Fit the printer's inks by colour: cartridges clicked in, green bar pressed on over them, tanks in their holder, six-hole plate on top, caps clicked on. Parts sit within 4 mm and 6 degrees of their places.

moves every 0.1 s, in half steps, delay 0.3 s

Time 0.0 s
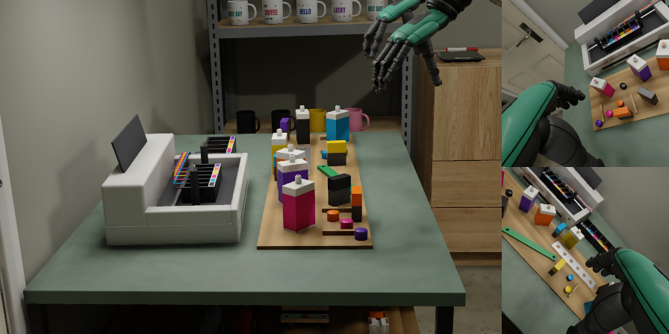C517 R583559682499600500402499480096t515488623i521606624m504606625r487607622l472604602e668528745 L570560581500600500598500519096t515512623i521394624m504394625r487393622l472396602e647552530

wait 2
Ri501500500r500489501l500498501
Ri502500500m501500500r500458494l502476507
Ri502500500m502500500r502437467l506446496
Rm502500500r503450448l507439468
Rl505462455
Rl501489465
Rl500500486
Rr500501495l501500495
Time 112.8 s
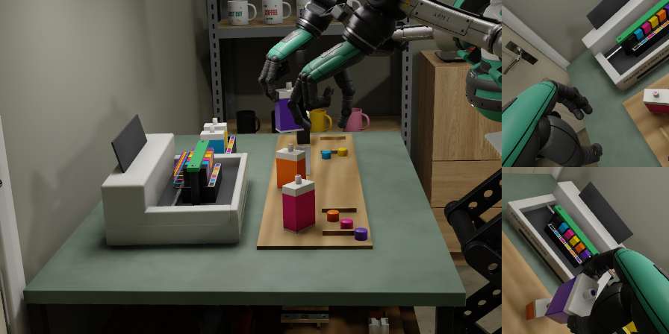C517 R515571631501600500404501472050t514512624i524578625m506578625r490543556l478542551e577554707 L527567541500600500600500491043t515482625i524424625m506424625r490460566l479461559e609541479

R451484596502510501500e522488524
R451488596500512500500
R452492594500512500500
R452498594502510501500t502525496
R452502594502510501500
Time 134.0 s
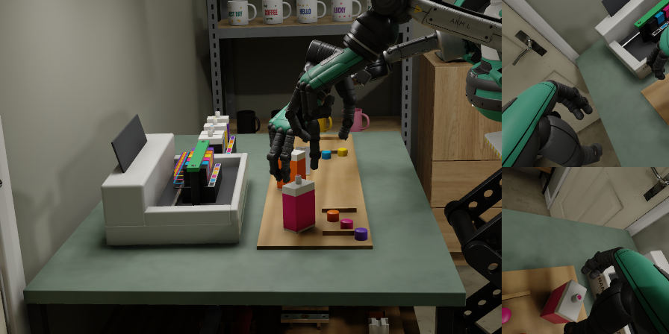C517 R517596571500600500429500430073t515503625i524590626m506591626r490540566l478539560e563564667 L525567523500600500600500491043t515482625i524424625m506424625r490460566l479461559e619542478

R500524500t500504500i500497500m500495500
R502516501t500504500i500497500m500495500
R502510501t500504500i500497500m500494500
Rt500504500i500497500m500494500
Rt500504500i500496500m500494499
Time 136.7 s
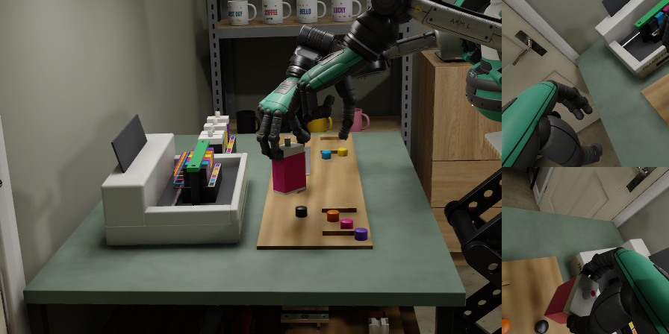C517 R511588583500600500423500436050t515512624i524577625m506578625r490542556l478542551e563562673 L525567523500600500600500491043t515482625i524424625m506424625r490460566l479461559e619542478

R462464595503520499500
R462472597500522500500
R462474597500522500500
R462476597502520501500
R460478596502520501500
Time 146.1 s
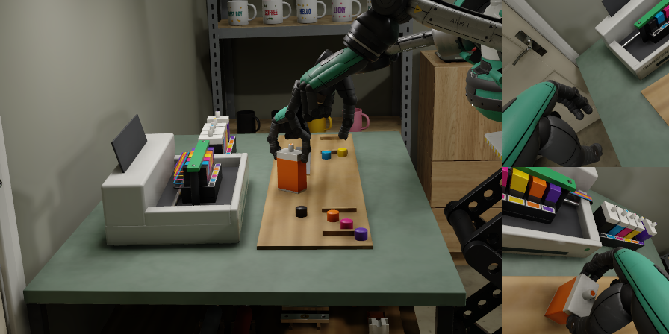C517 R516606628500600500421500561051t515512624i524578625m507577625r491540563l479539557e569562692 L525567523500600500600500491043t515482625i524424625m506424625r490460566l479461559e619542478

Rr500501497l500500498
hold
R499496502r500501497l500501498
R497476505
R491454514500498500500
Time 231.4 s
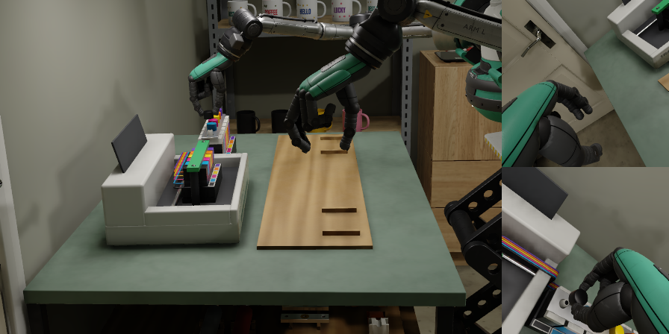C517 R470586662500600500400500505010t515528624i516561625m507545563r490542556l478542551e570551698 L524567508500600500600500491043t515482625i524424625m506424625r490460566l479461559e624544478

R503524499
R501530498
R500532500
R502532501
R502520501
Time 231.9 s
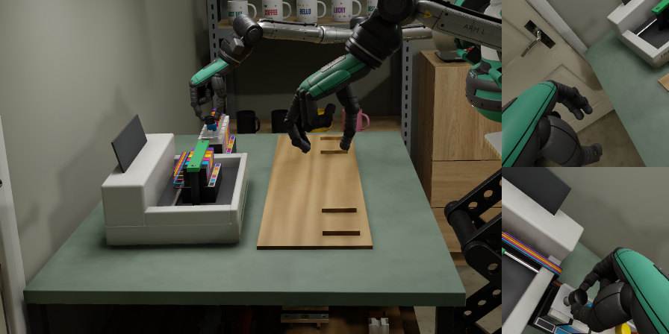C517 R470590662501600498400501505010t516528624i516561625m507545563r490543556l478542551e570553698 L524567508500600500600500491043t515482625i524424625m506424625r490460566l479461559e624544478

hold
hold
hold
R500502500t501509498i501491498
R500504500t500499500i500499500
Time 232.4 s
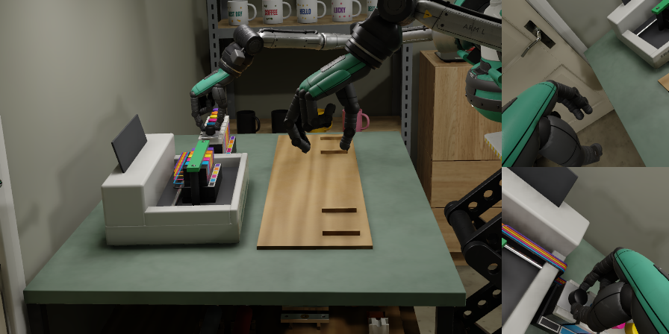C517 R470595662501600498400501505010t516528624i516561625m507545563r490543556l478542551e571555698 L524567508500600500600500491043t515482625i524424625m506424625r490460566l479461559e624544478

R502504501i500501500
R502502501t500499500i500501500
R502500501t500498500i500502500
R500496500t500497500i500502500
R502482501t500496500i500504499
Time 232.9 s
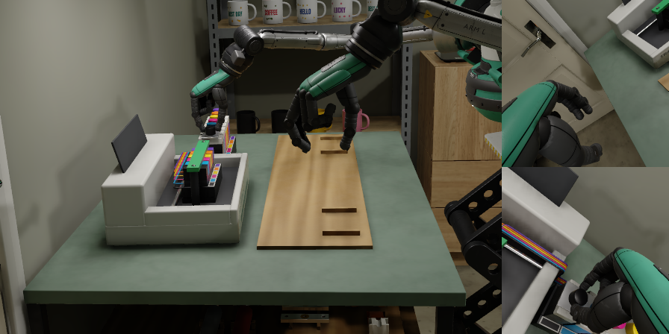C517 R470596662501600498400501505012t516526624i516562626m507545563r490543556l478542551e571555698 L524567508500600500600500491043t515482625i524424625m506424625r490460566l479461559e624544478

R507472499t500499500m500500501r500500501
R525476498t500501500i500504500m500499505r500499502l500500503
R538488498m500498507r500498506l501498505
R530498501t499502500m500499507r500499504l501498506
R511504501t499501500m499500506r500499506l500499503
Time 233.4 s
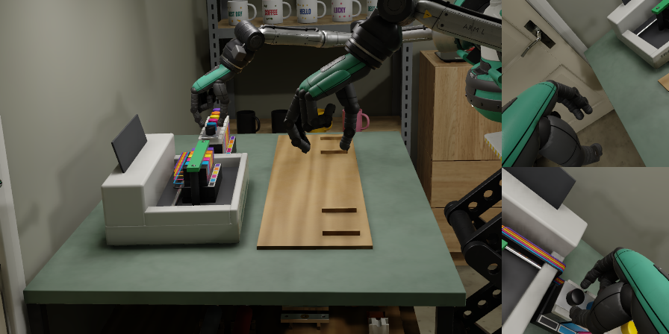C517 R471592662501600498400501505017t516523624i516567625m507545564r490543556l478542551e571555699 L524567508500600500600500491043t515482625i524424625m506424625r490460566l479461559e624544478

R500512500m500500502r500499505l500500502
R498520499m500500502l500500502e500500500
R501530498i499500500m500500502
R502540501
R504546502i499501500l501499501
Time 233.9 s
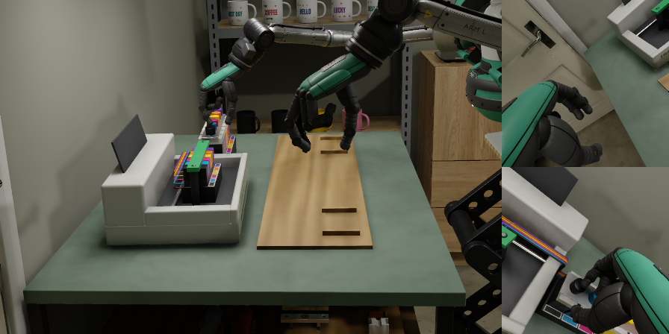C517 R476592662500600498400500506015t515525624i516568625m506543572r490540564l478540557e574555703 L524567508500600500600500491043t515482625i524424625m506424625r490460566l479461559e624544478

R504552502
R504554502
Ri500502502
hold
hold
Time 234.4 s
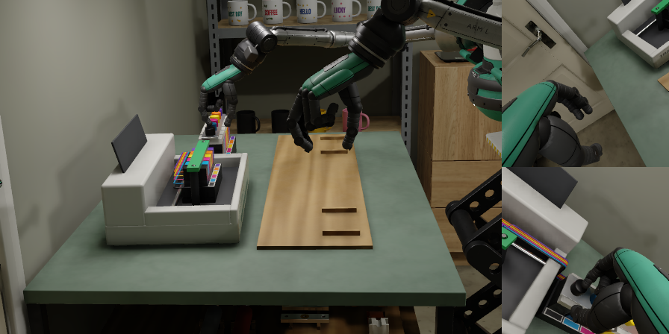C517 R475593662496600498400496506015t515525624i515567624m506543574r490540566l479539559e575556704 L525567508499600500600501491043t515482625i524424625m506424625r490460566l479461559e624544478

R504524502501500494500t500494500i500511503
R502498501501500498500i500512502
R498474495i500513502
R499448488i500510501
R505418471i500499499
R509404456502500496500i500495499e479452475
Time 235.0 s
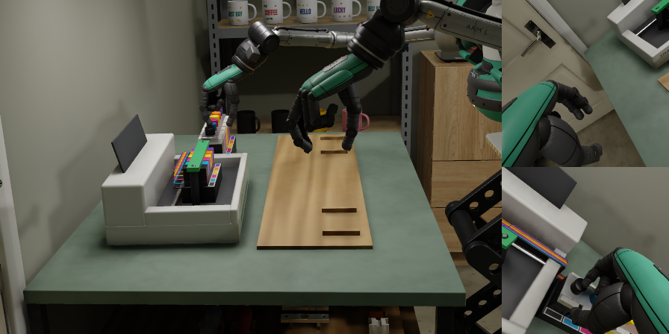C517 R476592662495600498400495506021t515521625i515571626m506543574r490540566l479539559e576556705 L525567508500600500600500491043t515482625i524424625m506424625r490460566l479461559e624544478

R509400447
R508404444503500495500
R507422446r500500501
R507440452502500496500
R508468464
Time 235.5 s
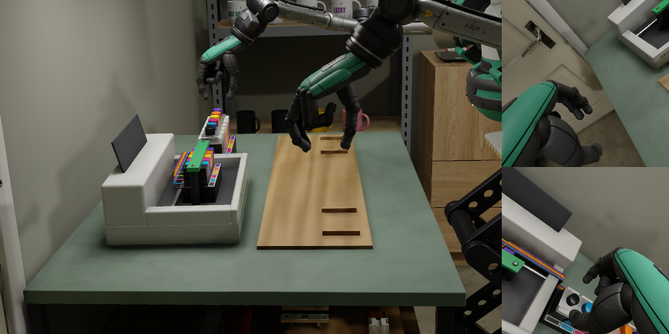C517 R477572654497600499400497506026t515519624i515576626m506543574r490540566l479539559e571547700 L524567508500600500600500491043t515482625i524424625m506424625r490460566l479461559e624543478

R506492474501500498500
hold
hold
hold
hold
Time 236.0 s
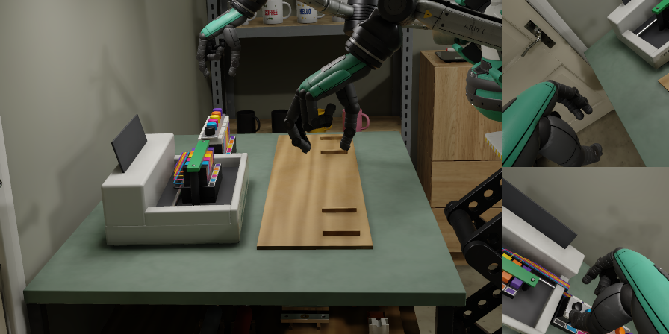C517 R479560643500600500400500506025t515519624i515576626m506543574r490540566l479539559e567540692 L524567508500600500600500491043t515482625i524424625m506424625r490460566l479461559e624543478

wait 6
R501500498
hold
hold
hold
hold
hold
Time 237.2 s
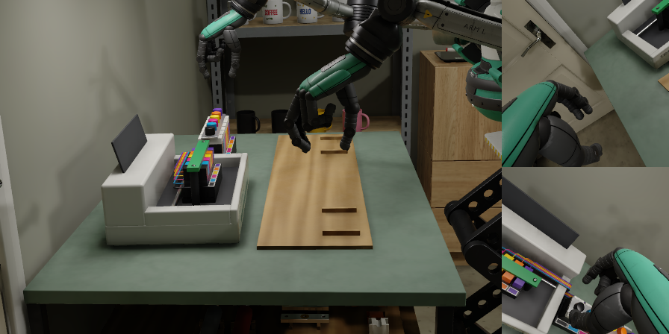C517 R479560642500600500400500506025t515519624i515576626m506543574r490540566l479539559e567540691 L524567508500600500600500491043t515482625i524424625m506424625r490460566l479461559e624543478

hold
hold
hold
hold
hold
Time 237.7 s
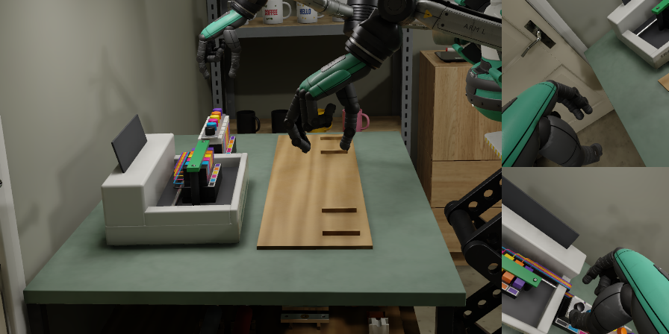C517 R479560642500600500400500506025t515519624i515576626m506543574r490540566l479539559e567540691 L524567508500600500600500491043t515482625i524424625m506424625r490460566l479461559e624543478

done
